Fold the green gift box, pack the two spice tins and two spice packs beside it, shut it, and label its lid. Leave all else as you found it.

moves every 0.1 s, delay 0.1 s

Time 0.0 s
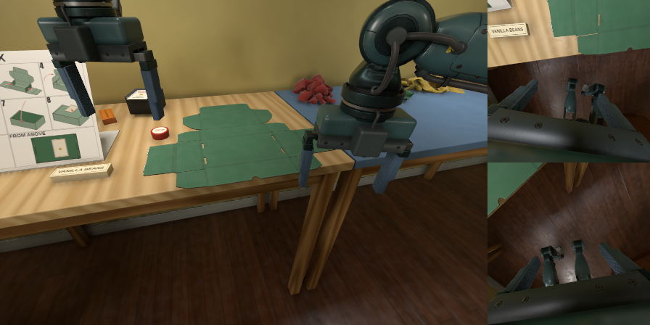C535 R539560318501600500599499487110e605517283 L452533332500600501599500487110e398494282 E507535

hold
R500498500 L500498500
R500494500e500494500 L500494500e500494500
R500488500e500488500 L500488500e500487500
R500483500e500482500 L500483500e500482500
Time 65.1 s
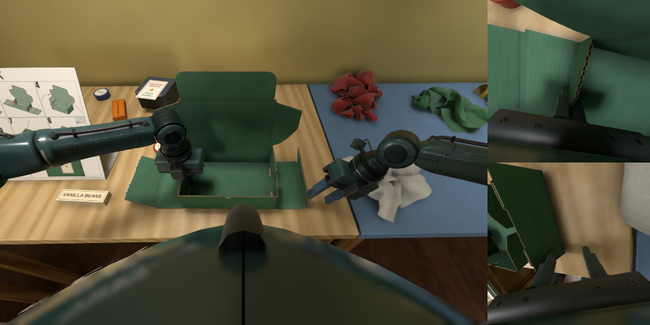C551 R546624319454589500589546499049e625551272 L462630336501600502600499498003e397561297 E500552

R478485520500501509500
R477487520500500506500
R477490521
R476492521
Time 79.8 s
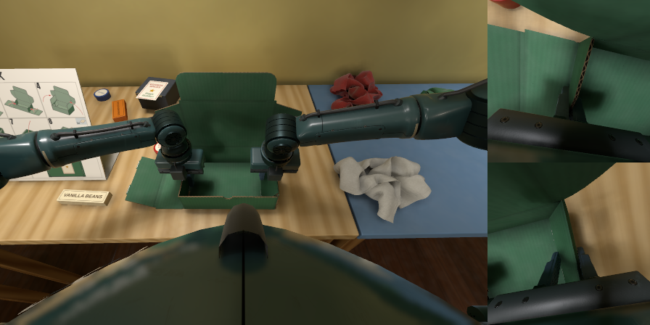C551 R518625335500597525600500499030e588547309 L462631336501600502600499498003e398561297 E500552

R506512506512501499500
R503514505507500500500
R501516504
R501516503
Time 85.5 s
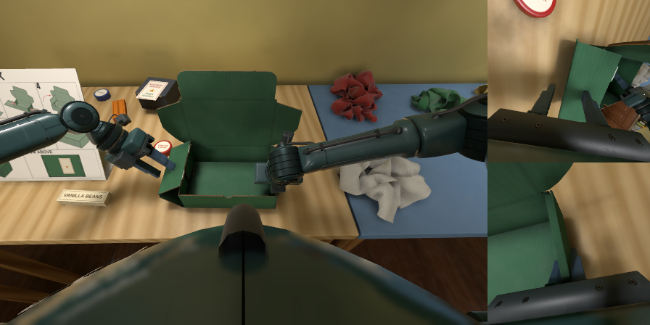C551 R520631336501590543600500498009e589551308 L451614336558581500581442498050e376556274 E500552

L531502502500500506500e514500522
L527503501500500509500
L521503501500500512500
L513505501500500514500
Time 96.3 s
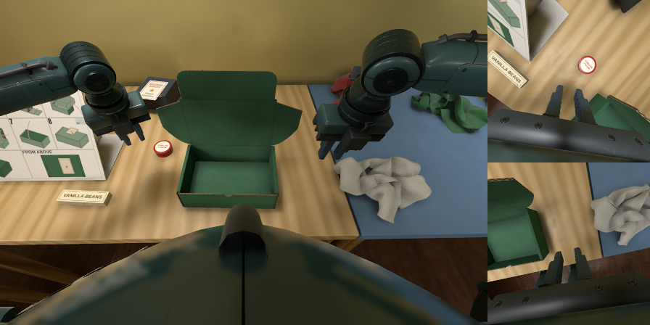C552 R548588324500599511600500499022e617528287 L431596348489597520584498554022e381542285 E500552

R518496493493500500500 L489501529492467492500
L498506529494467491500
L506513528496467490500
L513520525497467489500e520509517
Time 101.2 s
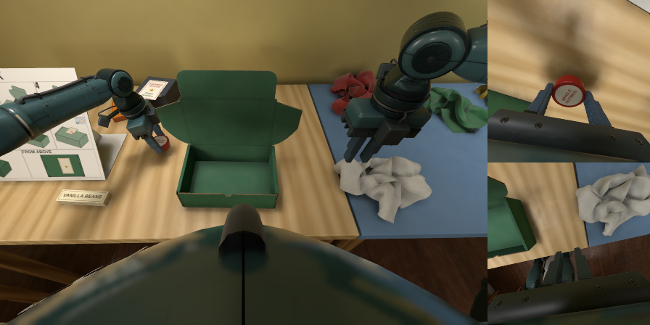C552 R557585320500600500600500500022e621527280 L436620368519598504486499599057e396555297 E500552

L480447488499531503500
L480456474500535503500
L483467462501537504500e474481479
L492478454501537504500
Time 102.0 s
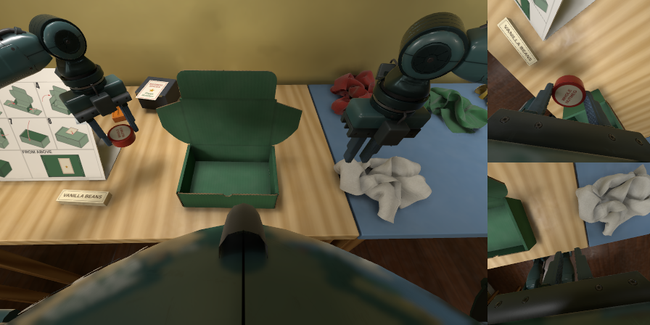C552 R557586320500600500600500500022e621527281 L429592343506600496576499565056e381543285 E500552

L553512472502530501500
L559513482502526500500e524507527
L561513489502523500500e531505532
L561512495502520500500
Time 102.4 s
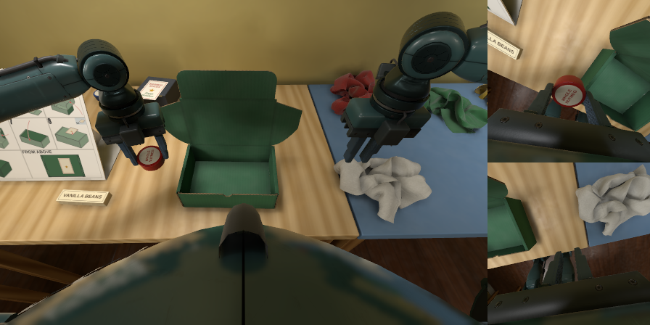C552 R556585320500600500600500500022e621527281 L451596330501600498597499524056e386545291 E500552

L558515499502517500500
L540529501502511500500
L520543501501505499500
L507549500500502499500
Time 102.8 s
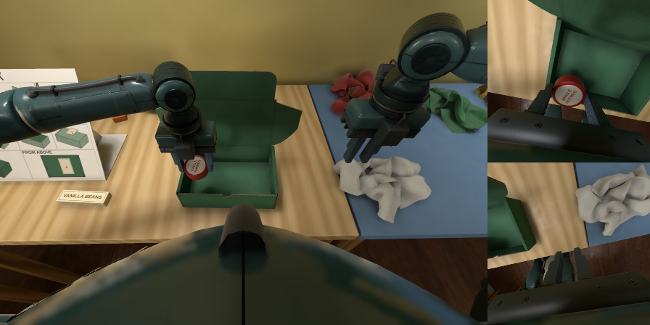C552 R556586320500600500600500500022e621527280 L474605328500600501600500499056e402550303 E500552

L501547499
L499538499
L499526500e502509498
L499513500
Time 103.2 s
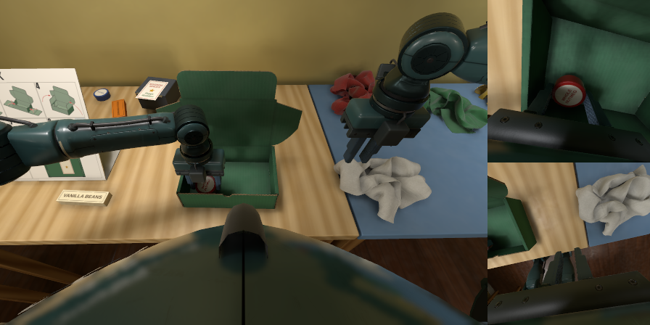C552 R556586320500600500600500500022e621527280 L476625328501600500600499498056e405560302 E500552

L500504500
hold
hold
R488497495 L500499500500500500513
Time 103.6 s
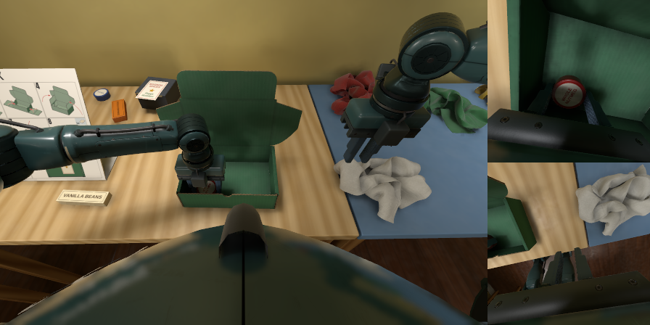C552 R556586320500600500600500500022e621527281 L476628328501600500600499498056e406561302 E500552

R474495489 L500497500
R461495484 L499490500
R453496480 L499482501
R449499478 L500469501
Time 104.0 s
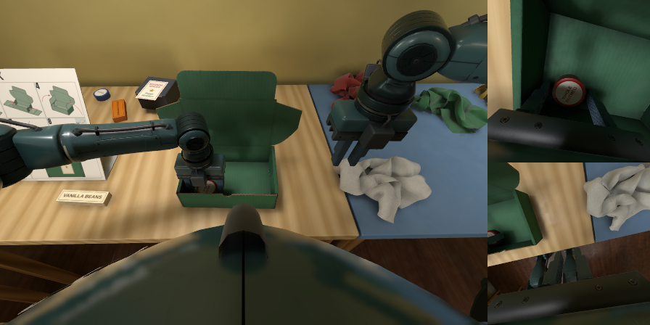C552 R546584316500600500600500500022e616525287 L476626328501600501600499498069e405560302 E500552

R451503479e462491532 L501458500
R459505483 L501451500
R469505487 L501448498
R484504493 L503448492500499500500e500474505
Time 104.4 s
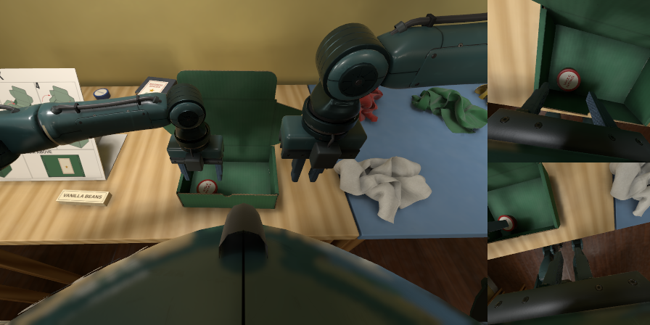C552 R526585307500600500600500500022e601522300 L476609328501600501600499498069e404553303 E500552

L505449486e502474505
L506457484500499500500e503480504
R500500500 L505469486e503485503
L502484492
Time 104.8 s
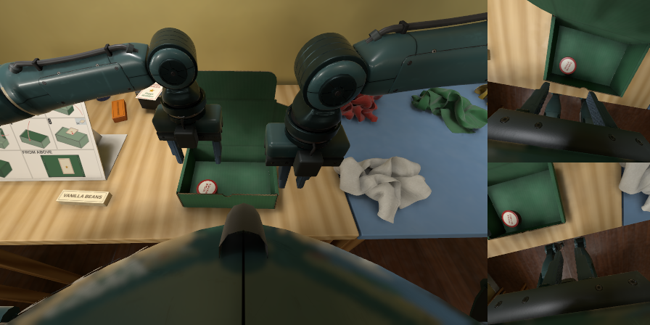C552 R521586305500600500600500500022e597522303 L477587323501600501600499499069e404543305 E500552

hold
hold
hold
hold
hold
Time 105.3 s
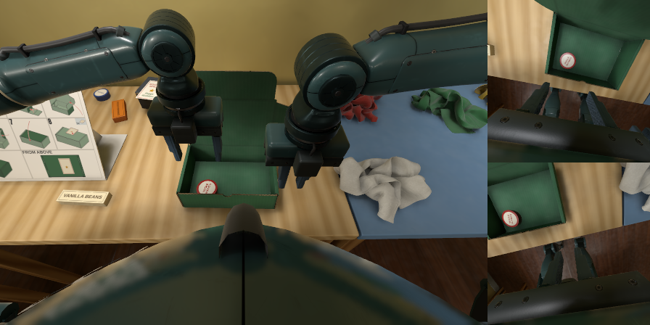C552 R521586305499600500600501500022e597522303 L478583321501600501600499499069e404541306 E500552

B498503505
B493509514
B488516523
B483522532
B479526539
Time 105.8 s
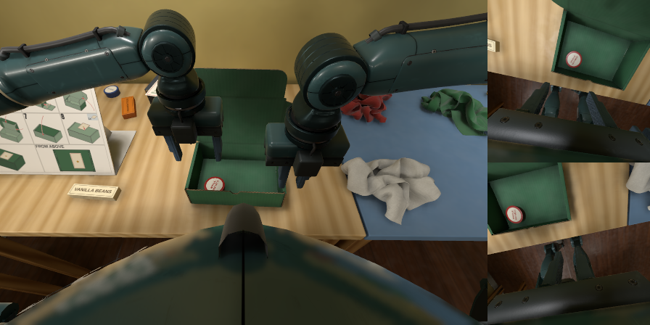C552 R521586305499600500600501500022e597522303 L478584321501600501600499499069e404541305 E500552

B476529544
B474532548
B474533550
B474532550
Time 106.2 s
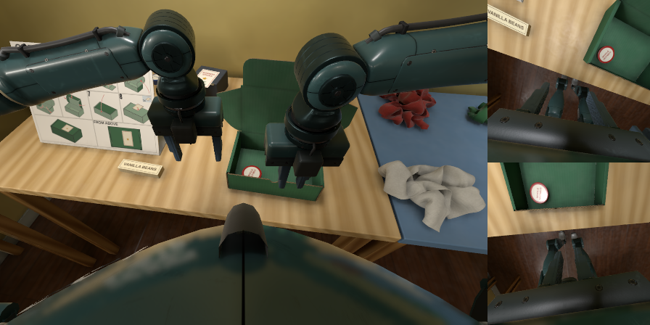C552 R521586305499600500600501500022e597522303 L478583321501600501600499499069e404541305 E500552

B474531548
B476529544
B480525539
B484520532
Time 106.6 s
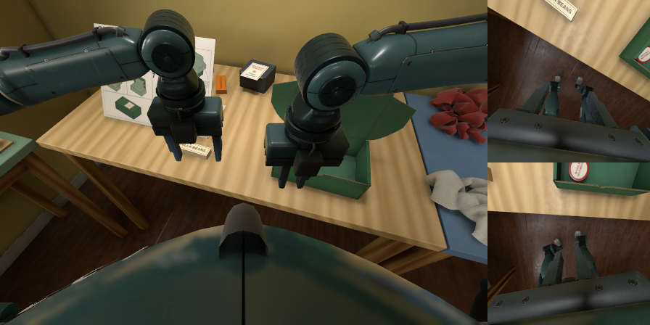C551 R521586305500600500600500500022e597522303 L478583321501600501600499499069e404541306 E500552

B488515523
B493509513
R501500500 B498503506
B503499506
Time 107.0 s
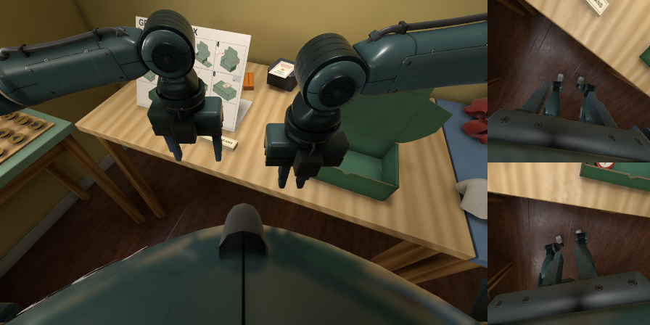C551 R522586305500600500600500500022e597522303 L478583321501600501600499499069e405541306 E500552

B506497512
B508496521
B510495531
B513494539
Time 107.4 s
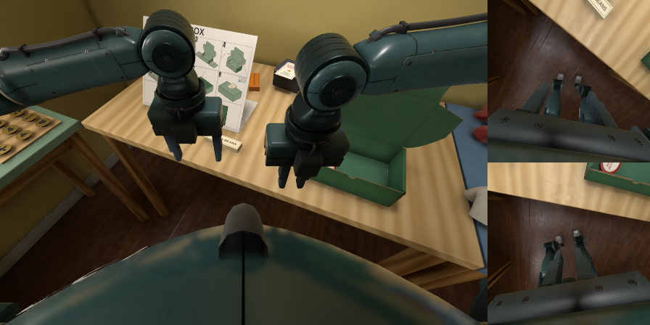C552 R521586305499600500600501500022e597522303 L478583321501600501600499499069e404541306 E500552

B516493546
B519492552
B521492558
B523491564
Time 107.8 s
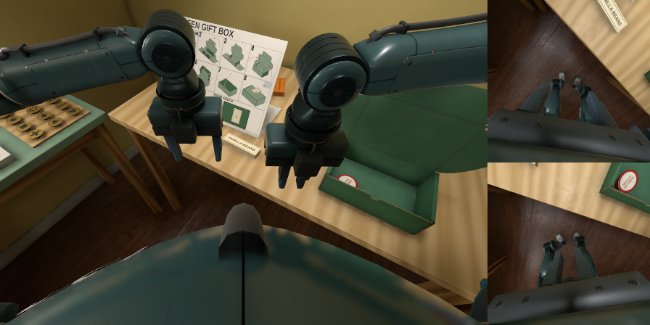C552 R521586305499600500600501500022e597522303 L478583321501600501600499499069e404541306 E500552

B525490570
B527489574
B528489576
B529488579
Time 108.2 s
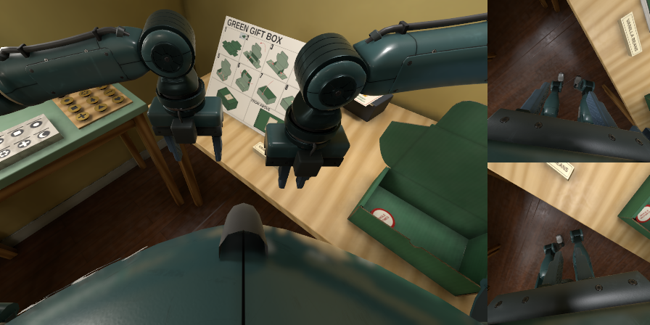C552 R521586305499600500600501500022e597522303 L478583321501600501600499499069e404541306 E500552

B529488581
B529488581
B529488581
B529489580
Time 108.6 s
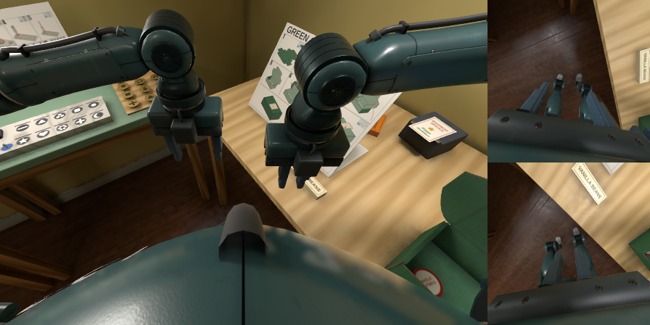C552 R521586305499600500600501500022e597522303 L478583321501600501600499499069e404541306 E500552

B529489578
B528489575
B526489572
B524490568
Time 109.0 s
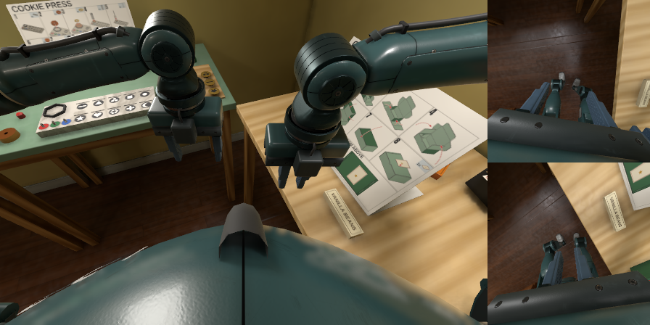C552 R521586305499600500600501500022e597522303 L478584321501600501600499499069e404541305 E500552

B522491563
B520491556
B518492549
B515493543
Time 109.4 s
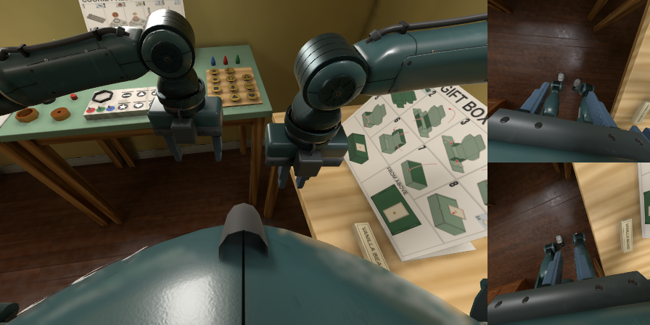C552 R521586305500600500600500500022e597522303 L478584321501600501600499499069e404541305 E500552

B512495536
B510496528
B507497519
B504498511
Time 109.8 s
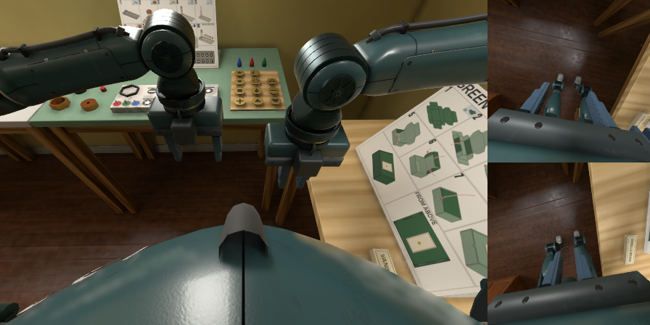C552 R521586305499600500600501500022e597522303 L478583321501600501600499499069e404541306 E500552

hold
hold
hold
hold
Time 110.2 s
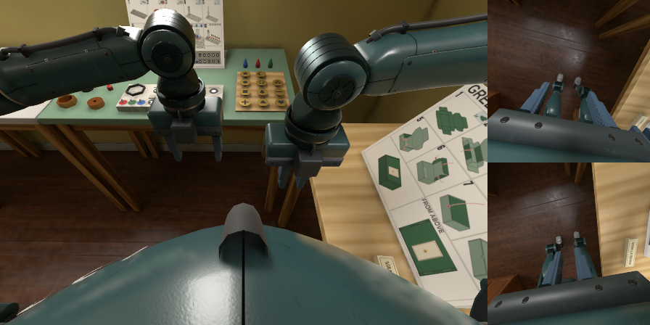C552 R521586305499600500600501500022e597522303 L478583321501600501600499499069e404541306 E500552

R515497502501501500540
R531493503501502500540
R545489504501504500540
R554487505502505500540
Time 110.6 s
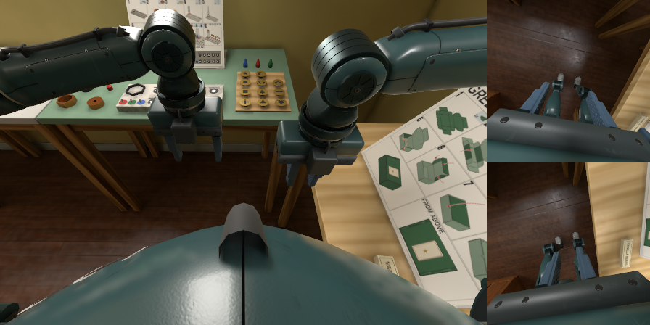C552 R528584306499600501600501498033e604522299 L478584321501600501600499499069e404541305 E500552

R557486505503505500540
R557485505502505499534
R557483504502505499500e533507447
R557483504503506499500e527508447
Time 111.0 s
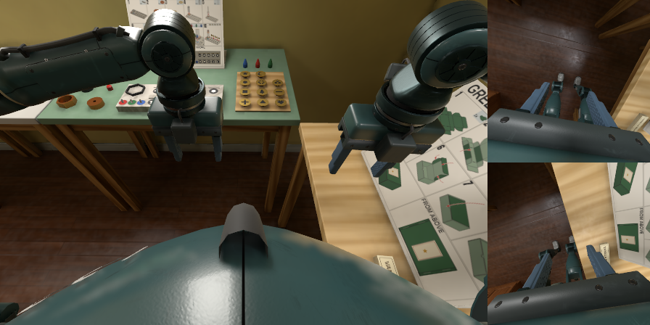C552 R552578308499600504600501491069e623525278 L478583321501600501600499499069e404541306 E500552

R557482504503506499500e520510451
R557481504502506499500
R557480503502506499500
R556479503503507499500
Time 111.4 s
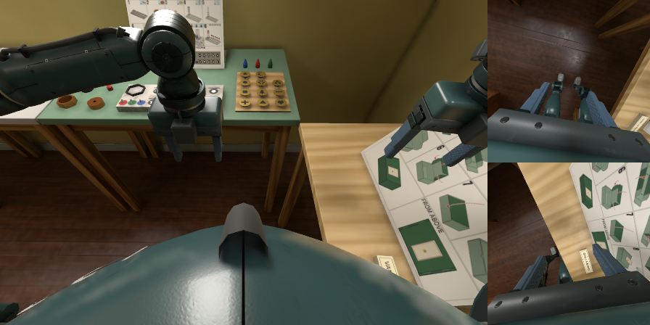C552 R577570310500600508598501482085e632530256 L478584321501600501600499499069e404541306 E500552

R556479502504508498500
R557479501504508498500
R557479501503508498500
R557480500504509498500
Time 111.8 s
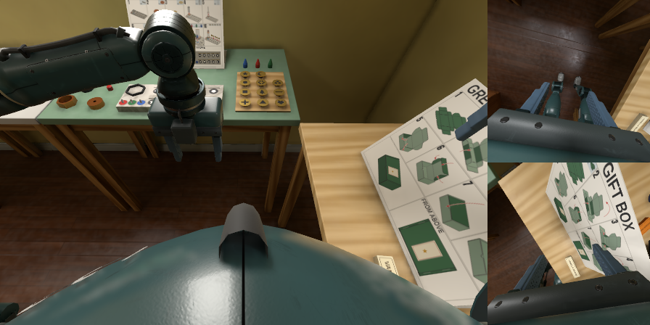C552 R602561310503599513596501471085e635535241 L478584321501600501600499499069e404541306 E500552

R558484498504510498500
R559488497504511497500e500508487
R559496496505511497500e499510488
R558505495505511497500e498509486
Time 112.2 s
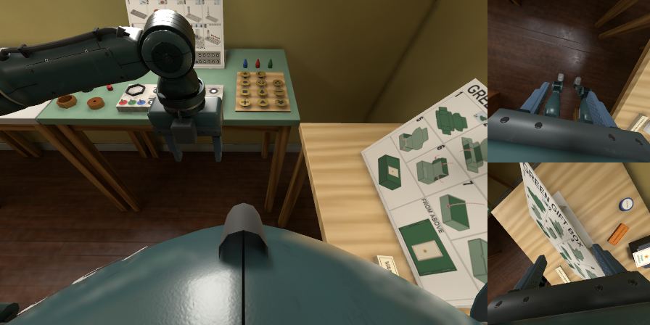C551 R627554309507598518590501457085e635537235 L478583321501600501600499499069e404541306 E500552

R556516494504511497500e498509484
R553525494504511497500e497510482
R549534495504510497500
R545539496503508497500
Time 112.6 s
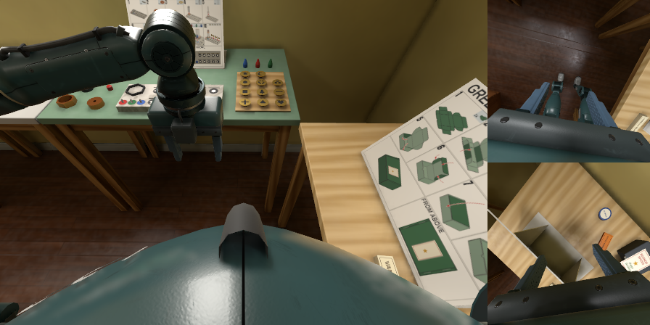C552 R652560306514596522582501443085e634542227 L478584321501600501600499499069e404541306 E500552

R542543496502507497500
R540545497502507497500
R538546498503506497500
R537548498502505498500e500504502
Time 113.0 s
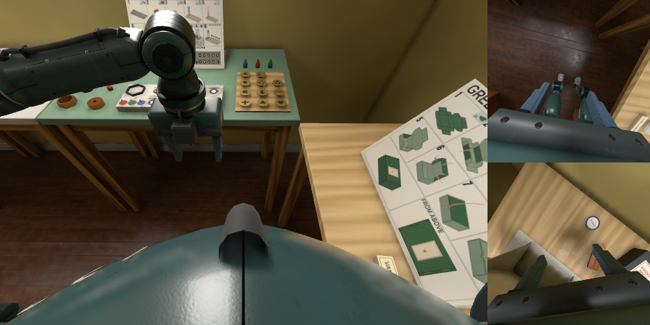C552 R670579304520595524576501435085e633544222 L478584321501600501600499499069e404541306 E500552

R536549498502505498500
R535549500502504498500
R533550500502504498500
R532548501502504498500
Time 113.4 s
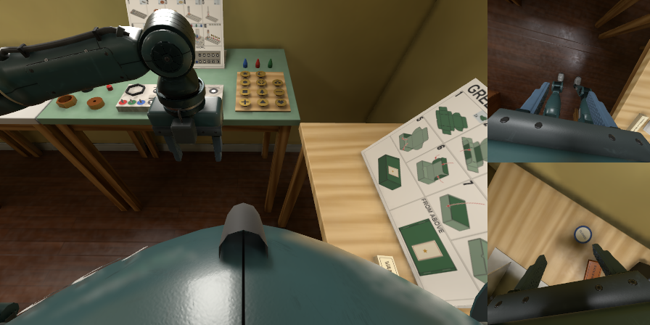C552 R686600303524594525571501429085e633544225 L478583321501600501600499499069e404541306 E500552

R528540500501503498500
R522530501501502498500
R512516501
R504504501500501499500
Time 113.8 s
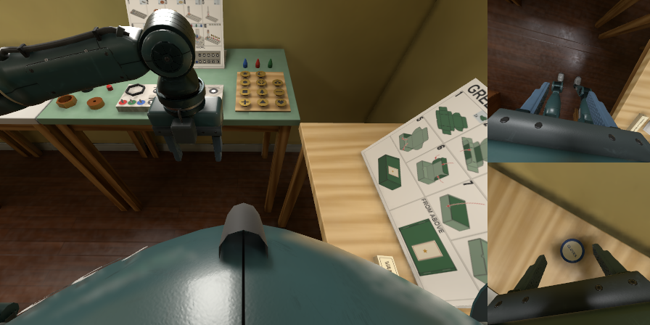C552 R698618302526593525568501426085e635540237 L478583321501600501600499499069e404541306 E500552

hold
hold
R500504500
R501508500
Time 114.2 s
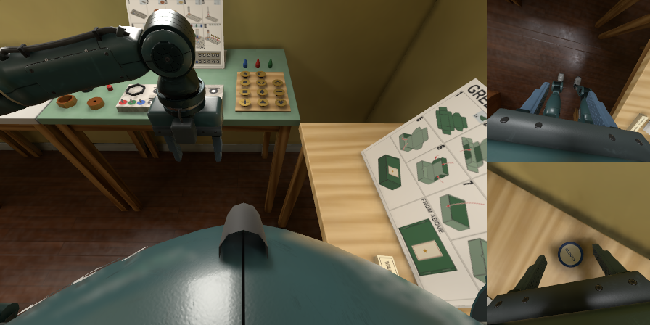C552 R699619302527593525567500426085e635540239 L478583321501600501600499499069e404541306 E500552

R501509499
R500509500
R500510500
R500511499
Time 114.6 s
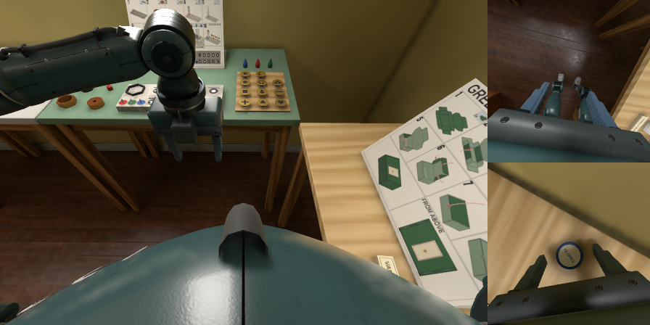C552 R699622302527593525567500426085e635539241 L478583321501600501600499499069e404541306 E500552

R500515500
R501518500
R501513500
Re499504498
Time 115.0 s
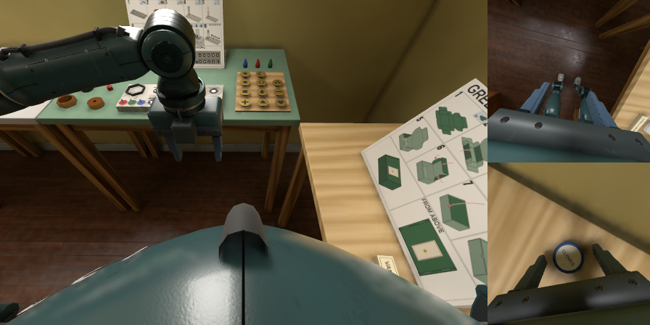C552 R699629302527593525567501426085e634539247 L478583321501600501600499499069e404541306 E500552

Re501503494
hold
hold
hold
R499501500
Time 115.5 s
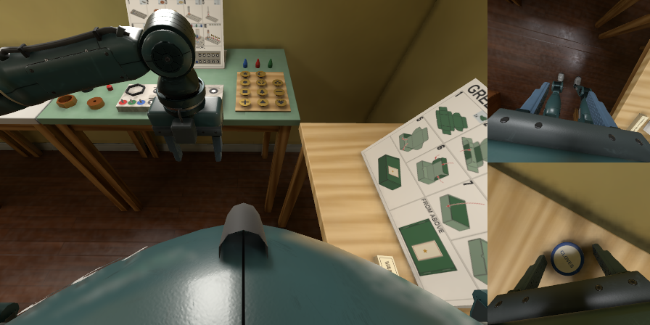C552 R699630302527593525567500426085e634540248 L478583321501600501600499499069e404541306 E500552

R498501500e501504494 Le500500499
hold
hold
hold
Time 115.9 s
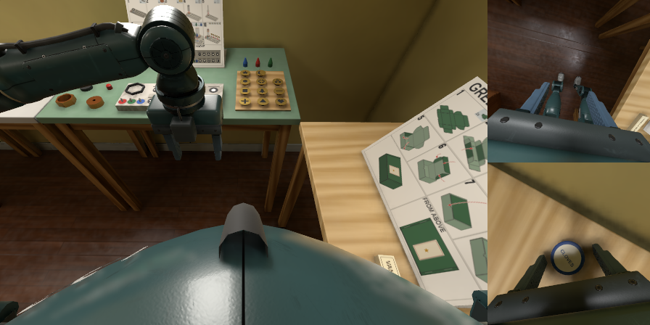C552 R699630302527593525567500426085e634540247 L478582321501600501600499499069e404540306 E500552

hold
R500501500500500500466
hold
hold
R500501501
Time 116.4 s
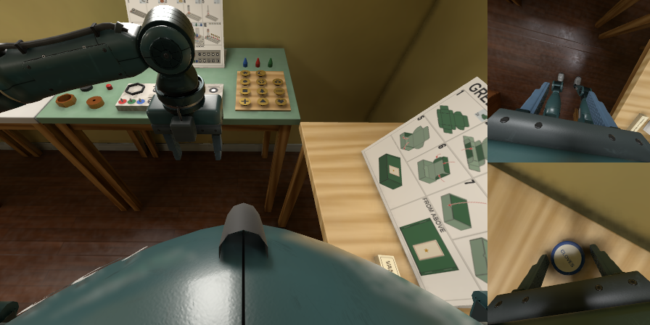C552 R699630302527593525567501426072e634540247 L478582321501600501600499499069e404540306 E500552

hold
R500500500
R500492500
R499481500500500500494
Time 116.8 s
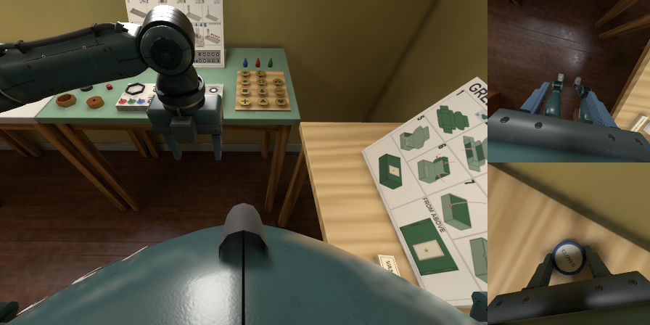C552 R699630302527593525567500426056e634540247 L478583321501600501600499499069e404540306 E500552

R491468502500499500500
R483458505499497501500e501498467 Le500500501
R477452508499496501500
R472451510498495502500
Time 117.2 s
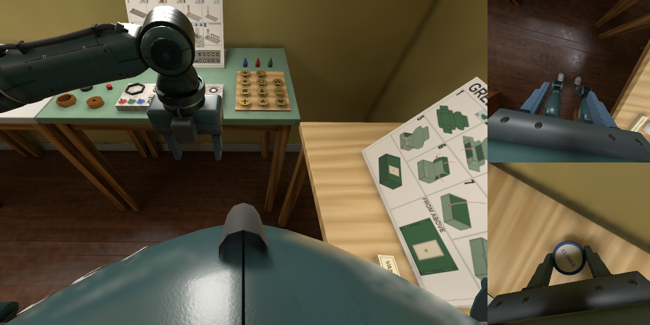C552 R695617303526593526569501427056e634540236 L478583321501600501600499499069e404540306 E500552

R469450511498494502500
R468450511498494502500
R466451511498494502500
R464453511497493502500
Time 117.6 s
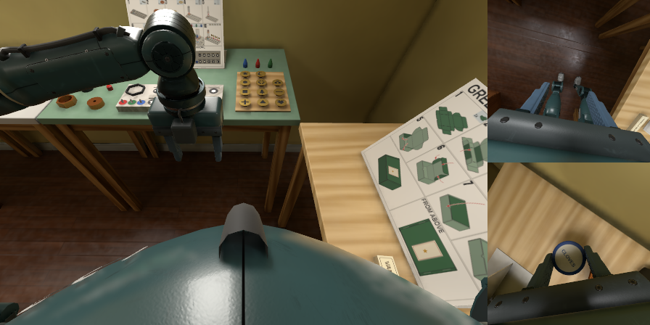C552 R682596308522594525574500433056e634540227 L478583321501600501600499499069e404541306 E500552

R463454511497493503500
R462455512497492503500
R460456512497492503500
R457458512496491503500
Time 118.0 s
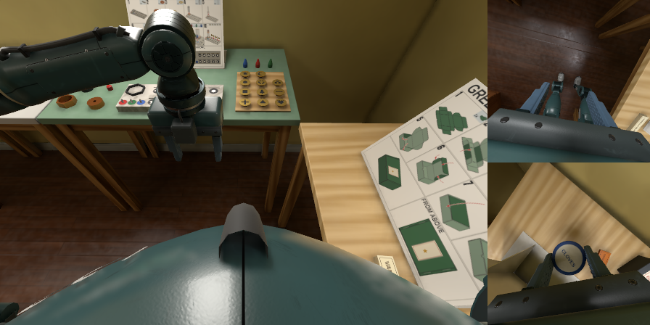C552 R667575312517596524580500440056e634539229 L478583321501600501600499499069e404541306 E500552

R454461511496490503500
R452464510496490502500
R449469509495489502500
R445476507495488503500
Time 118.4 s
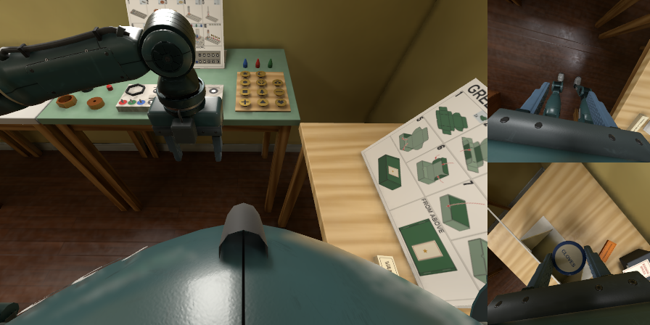C552 R648557317511597521587500451056e635536237 L478583321501600501600499499069e404541306 E500552

R442488504495488503500
R441499502495488503500
R442511499494488503500
R443521496494488502500
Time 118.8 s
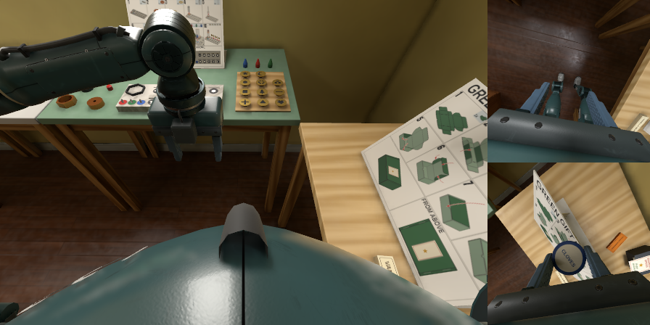C552 R623551319505599515594500467056e634533246 L478583321501600501600499499069e404541306 E500552

R446529493495489502500
R449533492496491502500
R450535490496492502500
R450536489496492501500
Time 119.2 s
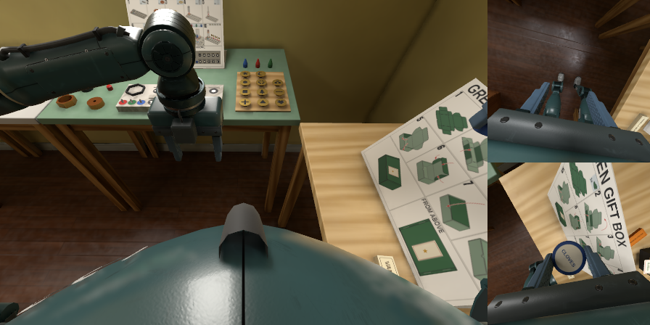C552 R600562316502600508598500482056e634533250 L478583321501600501600499499069e404541306 E500552

R451534489496493501500
R450533488497494501500
R448530488497495501500e491499530
R448525488497495501500e489497535
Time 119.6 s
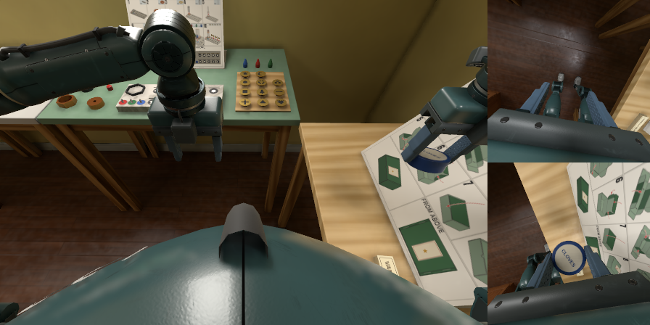C552 R578577311501600503600500493056e632534258 L478583321501600501600499499069e404541306 E500552

R455518490498496501500
R465512492499497501500
R481506495
hold
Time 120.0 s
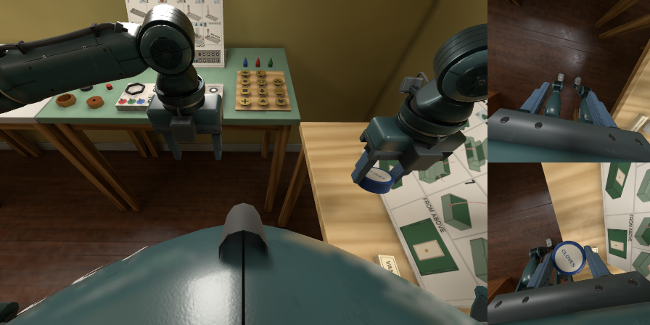C552 R558584306500600500600500499056e626532273 L478582321501600501600499499069e404540306 E500552

hold
hold
hold
R500500500
hold
